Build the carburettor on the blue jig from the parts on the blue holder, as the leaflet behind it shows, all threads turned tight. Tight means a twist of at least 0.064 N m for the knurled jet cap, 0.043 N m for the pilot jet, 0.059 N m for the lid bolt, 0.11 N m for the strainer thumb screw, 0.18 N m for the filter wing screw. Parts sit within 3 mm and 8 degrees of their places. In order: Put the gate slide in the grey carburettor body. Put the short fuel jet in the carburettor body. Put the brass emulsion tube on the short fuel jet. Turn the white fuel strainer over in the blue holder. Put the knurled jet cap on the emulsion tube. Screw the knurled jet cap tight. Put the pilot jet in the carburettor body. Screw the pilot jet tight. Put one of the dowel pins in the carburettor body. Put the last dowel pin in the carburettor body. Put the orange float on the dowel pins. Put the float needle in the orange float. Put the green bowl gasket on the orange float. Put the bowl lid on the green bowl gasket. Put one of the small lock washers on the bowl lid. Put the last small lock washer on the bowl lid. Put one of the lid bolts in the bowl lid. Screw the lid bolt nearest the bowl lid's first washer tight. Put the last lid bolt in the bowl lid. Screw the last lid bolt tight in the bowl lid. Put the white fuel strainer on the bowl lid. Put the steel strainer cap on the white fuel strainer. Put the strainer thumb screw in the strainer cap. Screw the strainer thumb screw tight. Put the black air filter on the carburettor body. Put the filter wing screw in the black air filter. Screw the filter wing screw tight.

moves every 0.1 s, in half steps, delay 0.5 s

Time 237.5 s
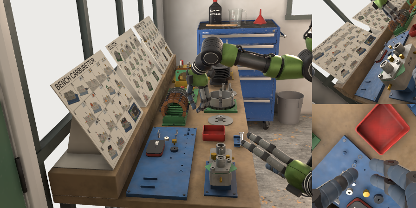C522 R534622547500600501564500423014t500484646i512515647m488515646e629581525 L560610435444494583551576540126t500575645i512426647m488426647e654579426

Rt500452499i500544500m500548499
Rt500463496i500532497m500533498
Rt500477494i500524495m500522495
Ri500515496m500512497
Rt500496498
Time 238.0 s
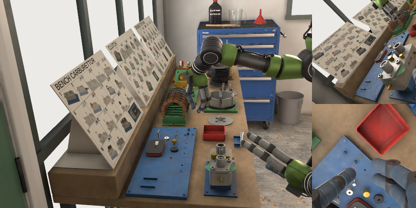C522 R533622547500600500564500423028t500477648i512522649m488521649e629581525 L560610435444494583551576540126t500575645i512426647m488426647e654579426

Rt500502500i500500499m500500499
R500504500501502502500t500511500i500490499m500489499
R500508500501504502500t500512500
R500512500501508502500t500511499i500490499m500490499
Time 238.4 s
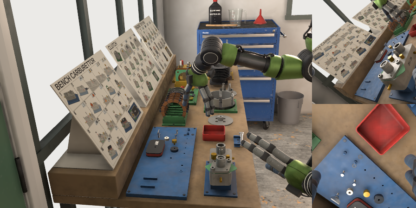C522 R533622547500600501564500423119t500429647i512565649m488566649e629581525 L560610435444494583551576540126t500575645i512426647m488426647e654579426

R499514498500512500500t500510500i500489500m500489500
R499514498500514500500t500511500i500488500m500488500
R498514501500516500500t500512500i500488500m500488500
R498514501502516499500t500511500i500488499m500488499
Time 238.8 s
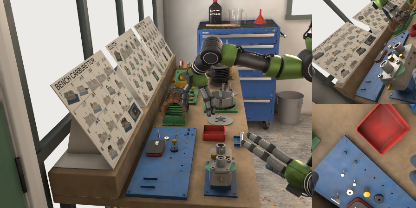C522 R533622547500600501563501423117t500432646i512566647m488566647e629581525 L560610435444494583551576540126t500575645i512426647m488426647e654579426

R500514500502516501500t500511495i500488493m500488493
R500514500502516501500t500512490i500488489m500488489
R500512500501516502500t500513485i500487486m500488486
R500512500500516500500t500512488i500489490m500489490
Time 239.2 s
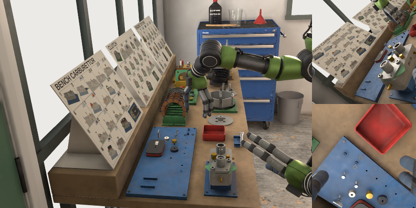C522 R533624547500600501559501419090t500445646i512553647m488553647e629581525 L560610435444494583551576540126t500575645i512426647m488426647e654579426

R500512500500516500500t500511492i500489494m500489494
R499512498502516499500t500510497i500491498m500490498
R500512500502516499500t500510499i500488499m500489499
R500512500502518499500t500502499i500499499m500499499
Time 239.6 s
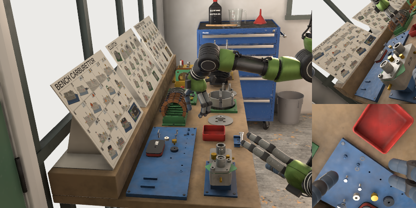C522 R533627547499600502551502414060t500460640i512537639m488537639e628581525 L560610435444494583551576540126t500575645i512426647m488426647e654579426

R500512500501518502500t500504499i500497499m500497499
R500512500501516502500t500505500i500495500m500495500
R500512500501516502500t500504500i500495500m500495500
R500512500502516499500t500504500i500495500m500495500
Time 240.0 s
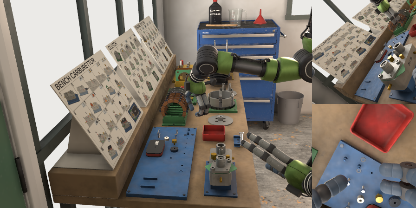C522 R532629547499600502544502410034t500474630i512525631m488524631e626581525 L560610435444494583551576540126t500575645i512426647m488426647e654579426

R498512501502516499500i500499500m500499500
R498512501502516499500t500504498i500497499m500497499
R499512498500516500500t500500501i500499500m500499500
R499512498501516502500t500502499i500498499m500498499
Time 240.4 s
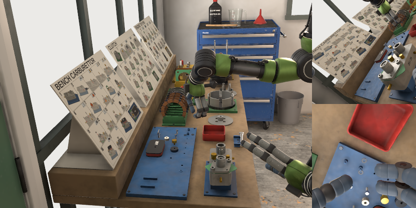C522 R532631547499600503534503406021t500480629i512518630m488518630e625581525 L560610435444494583551576540126t500575645i512426647m488426647e654579426

R500514500501516502500t500500501i500500501m500500501
R500514500502516501500i500501501
R500514500502516499500
R500514500502516499500
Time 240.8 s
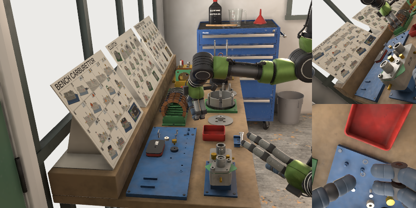C522 R531633547500600504527504404016t500483628i512516630m488516630e623580525 L560610435444494583551576540126t500575645i512426647m488426647e654579425

R498512501500516500500
R500514500500518500500
R500514500501516502500
R500516500502516501500
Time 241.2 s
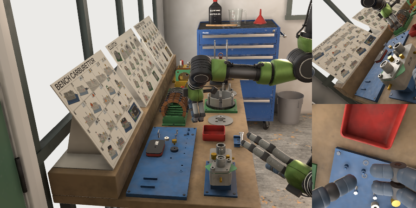C522 R531635547499600504518504402016t500483629i512516631m488516631e621580525 L560610435444494583551576540126t500575645i512426647m488426647e654579426

R498516501502516501500
R498518499502518499500
R498520499500516500500
R498522499500512500500
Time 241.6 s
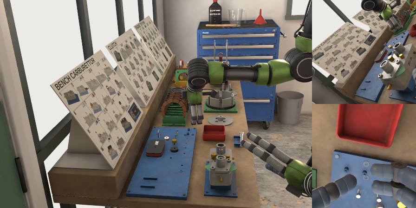C522 R531638547500600504509504401016t500483629i512516631m488516631e619580525 L560610435444494583551576540126t500575645i512426647m488426647e654579426

R500522500
hold
R500508500
hold
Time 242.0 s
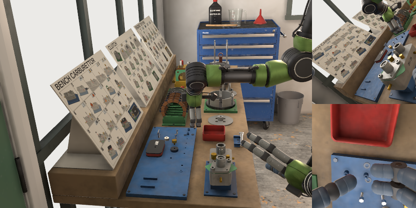C522 R530640547500600506501506400016t500483629i512516631m488516631e617579525 L560610435444494583551576540126t500575645i512426647m488426647e654579426

hold
hold
R503514497500504500500
R504528493500508500500
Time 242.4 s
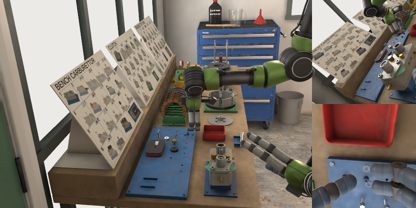C522 R530644547500600506497506400016t500483629i512516631m488516631e615579525 L560610435444494583551576540126t500575645i512426647m488426647e654579426

R504538493500508500500
R505536494
R503528497
R502520499
hold
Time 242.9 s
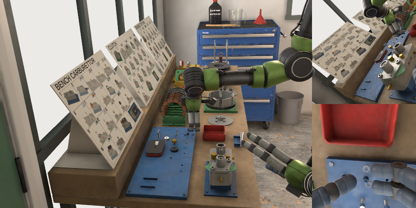C522 R530644547500600506496506400016t500483629i512516631m488516631e615579525 L560610435444494583551576540126t500575645i512426647m488426647e654579426

hold
hold
Rt500504500i500496500m500496500
Ri500495500m500495500
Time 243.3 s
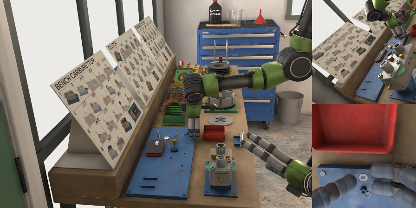C522 R530650546500600506493506400016t500483629i512516631m488516631e613579525 L560610435444494583551576540126t500575645i512426647m488426647e654579426

Rt500505500
Rt500504500i500495499m500495500
Rt500504501i500495500m500495501
Rt500504501i500495500
Rt500504500i500495500m500495500
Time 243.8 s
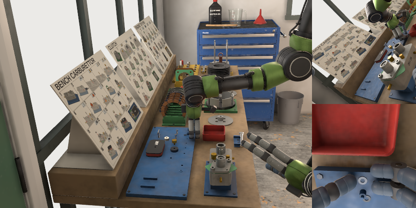C522 R530651546500600506493506400015t500483629i512516631m488515630e613579525 L560610435444494583551576540126t500575645i512426647m488426647e654579426

Rt500501499i500500499m500499499
hold
R502496499i500502500
R502490499
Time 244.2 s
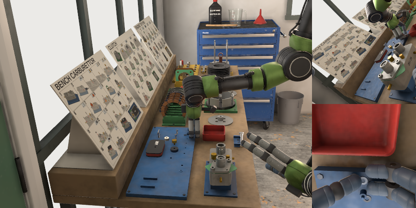C522 R530651546500600506493506400003t500489629i512510630m488509630e613579525 L560610435444494583551576540126t500575645i512426647m488426647e654579426

R502482499
R502478499
R504480499
hold
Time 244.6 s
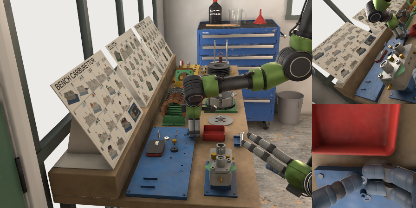C522 R530651546500600506493506400001t500490629i512507630m488508631e613579525 L560610435444494583551576540126t500575645i512426647m488426647e654579426

R502494499
hold
hold
R505484482500498500500
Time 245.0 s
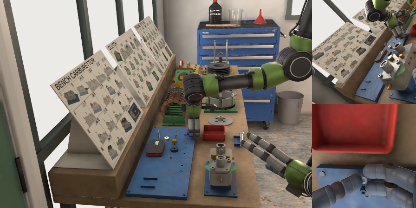C522 R530649546500600506493506400002t500490629i512508630m488509631e613579525 L560610435444494583551576540126t500575645i512426647m488426647e654579426

R510466462500494500500
R516452427500482500500
R521444400500470500500
R526446380500460500500
R527448376500454500500
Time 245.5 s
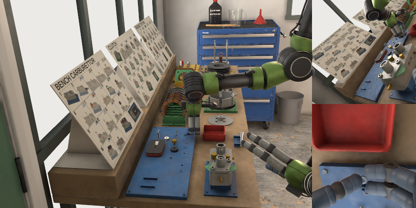C522 R530648546500600506493506400002t500490629i512508630m488509631e614579525 L560610435444494583551576540126t500575645i512426647m488426647e654579426

R527454376498450501500
R525458378498448501500
R526460380498448499500
R526462380499448498500
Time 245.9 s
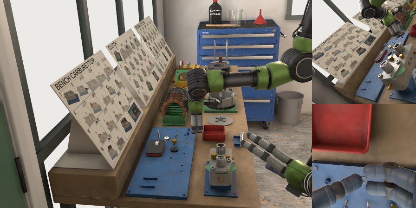C522 R532641535500600506503506400002t500490629i512508630m488509631e619580522 L560610435444494583551576540126t500575645i512426647m488426647e654579426

R527464378499450498500
R527466376498450501500
R528468373498450501500
R529470369498450501500
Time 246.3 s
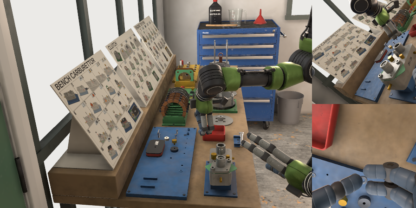C522 R536635517498600506525506403002t500490629i512508630m488509631e624581521 L560610435444494583551576540126t500575645i512426647m488426647e654579425

R530472364498452501500
R529478363498458501500
R524490383498470499500
R520502411
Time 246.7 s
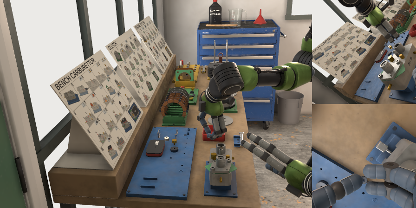C522 R539629498497600506551506414002t500490629i512508630m488509631e626581520 L560610435444494583551576540126t500575645i512426647m488426647e654579426

R514506446
hold
hold
hold
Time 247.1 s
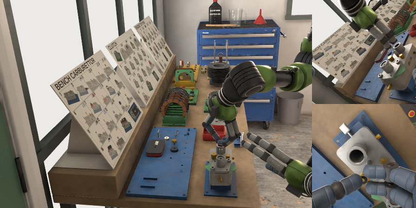C522 R543625478495600504571506430002t500490629i512508630m488509631e625580517 L560610435444494583551576540126t500575645i512426647m488426647e654579425

R502500501
hold
hold
hold
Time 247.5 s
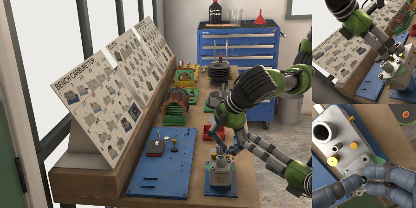C522 R546625466496600504576506435002t500490629i512508630m488509631e623580513 L560610435444494583551576540126t500575645i512426647m488426647e654579425

hold
R502500501
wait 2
R506512507
R512522513
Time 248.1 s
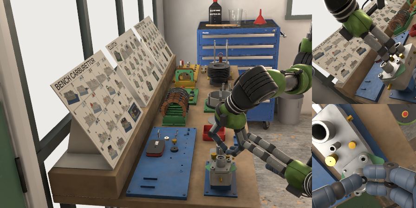C522 R546625466496600503576505435002t500490629i512508630m488509631e623580513 L560610435444494583551576540126t500575645i512426647m488426647e654579425

R518532518501500502500
R520534519
R515528515
R509520508
R506514505
R502510501
R502506501
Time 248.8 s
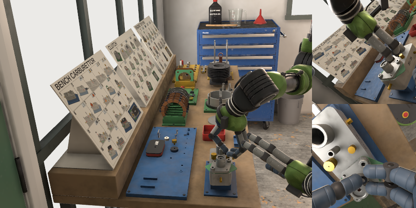C522 R547628467496600503576505435002t500490629i512508630m488509631e624580514 L560610435444494583551576540126t500575645i512426647m488426647e654579425

hold
hold
hold
hold
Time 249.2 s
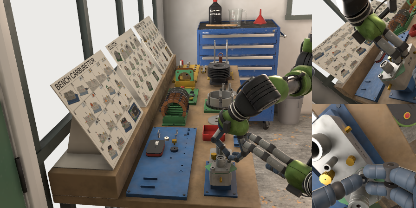C522 R549632469495600503576506435002t500490629i512508630m488509631e626580516 L560610435444494583551576540126t500575645i512426647m488426647e654579425

Rt500499500m500501500
Rt500498500i500502500m500502500
Rt500497500i500503500m500503500
Rt500496500i500506500m500505500
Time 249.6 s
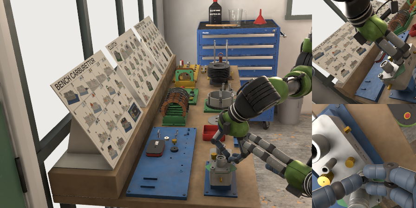C522 R549633469495600503576506435002t500490629i512508630m488509631e626580516 L560610435444494583551576540126t500575645i512426647m488426647e654579425

hold
hold
hold
R502496501
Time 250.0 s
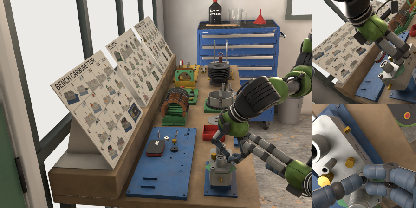C522 R549633469495600503576506435002t500489629i512508630m488509631e626580516 L560610435444494583551576540126t500575645i512426647m488426647e654579425

R502490501
R500476508t500498500i500502500m500502500
R497462518
R486456544500506500500
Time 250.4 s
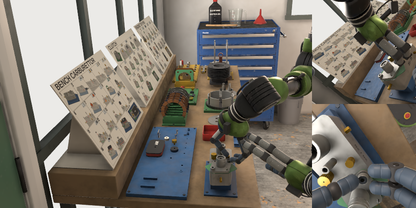C522 R549633469495600503576506435011t500485629i512514630m488514631e626580516 L560610435444494583551576540126t500575645i512426647m488426647e654579425

R474460576500518500500
R462474607500530500500
R457490625500538500500
R455506632502544499500
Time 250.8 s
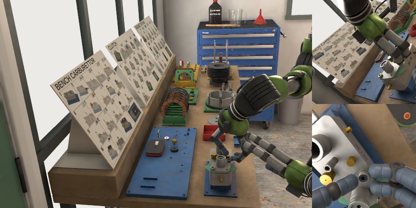C522 R549631469495600503576506435013t500484629i512515630m488515631e626580516 L560610435444494583551576540126t500575645i512426647m488426647e654579425

R455516632502546499500
R454524630502548499500
R454528630502548501500
R454532630501548502500
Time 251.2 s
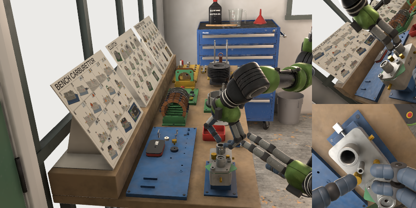C522 R544626481496600503569505428015t500483629i512516631m488516631e627581518 L560610435444494583551576540126t500575645i512426647m488426647e654579425

R454534630501548502500
R454538630500546500500
R454540628502544499500
R456542627502540499500
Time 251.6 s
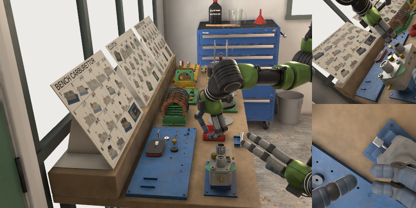C522 R537628501498600504550505414016t500483629i512516631m488516631e625581520 L560610435444494583551576540126t500575645i512426647m488426647e654579425

R455544625502534501500
R460544614502526501500
R468540592
R480530562
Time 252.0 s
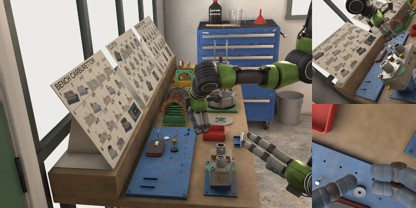C522 R529634521499600504526504404016t500483629i512516631m488516631e620580521 L560610435444494583551576540126t500575645i512426647m488426647e654579426

R489516534
R498506515501502502500
hold
hold
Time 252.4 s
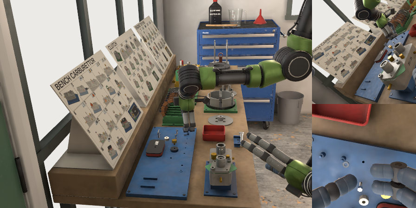C522 R521642541500600505508505400016t500483629i512516631m488516631e609577524 L560610435444494583551576540126t500575645i512426647m488426647e654579426

R502500499
hold
R502508499
R502522499
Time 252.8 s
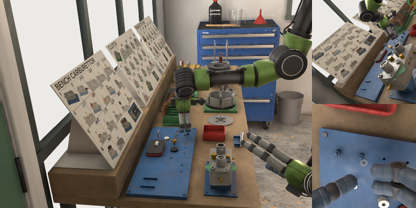C522 R520644546500600505507505400016t500483629i512516631m488516631e607577525 L560610435444494583551576540126t500575645i512426647m488426647e654579426

R502534499
R502536499
R500532500
R502524499
hold
